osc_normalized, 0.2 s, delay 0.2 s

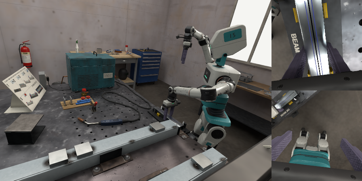R 373 -4 472, 0 0 -100, 0 -100 0, 128. L 417 283 35, 0 0 -100, 71 70 0, 50. Base. Camera 485 1420 719, 18 -90 -39, -97 -24 10

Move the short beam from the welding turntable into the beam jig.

[0.000, 0.000, 0.000, 0.000, 0.000, 0.000, -1.00, -0.006, 0.006, -0.001, 0.000, 0.000, 0.000, 0.47, 0.000, 0.000, 0.000]
